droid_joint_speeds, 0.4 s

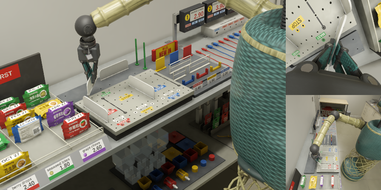R joints 111 -2 62 75 -61 -70 -62, 774 237 81, 0 0 -100, 78 62 0, 3. Torso joints 612. Camera -570 1155 975, 64 -57 -52, -68 -73 -4

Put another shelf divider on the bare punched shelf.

[0.04, 0.13, 0.17, 0.52, -0.21, 0.04, -0.74, 1.00, 0.000]
